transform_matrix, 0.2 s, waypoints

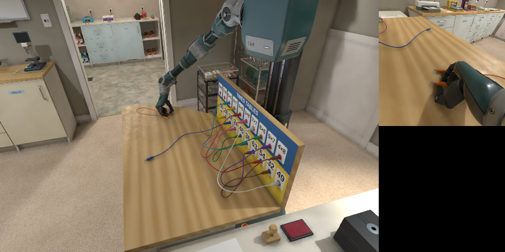R 272 -483 -3, -17 49 -86, 94 34 1, 10, tips 18 29 107, 18 65 108, 7 43 74, -10 40 66, -21 39 59. Base. Camera 771 601 689, -43 -72 -55, -85 53 -4
matrix: -0.294 0.941 -0.167 0.272 0.806 0.338 0.486 -0.483 0.514 0.009 -0.858 -0.003; gripper: 0.010; thumb: 0.018 0.029 0.107; index: 0.018 0.065 0.108; middle: 0.007 0.043 0.074; ring: -0.010 0.040 0.066; little: -0.021 0.039 0.059
base: 0.000 0.000 0.000

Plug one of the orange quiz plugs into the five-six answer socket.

matrix: -0.294 0.941 -0.168 0.271 0.807 0.339 0.484 -0.483 0.513 0.006 -0.859 -0.004; gripper: 0.004; thumb: 0.017 0.032 0.107; index: 0.018 0.060 0.108; little: -0.021 0.040 0.059
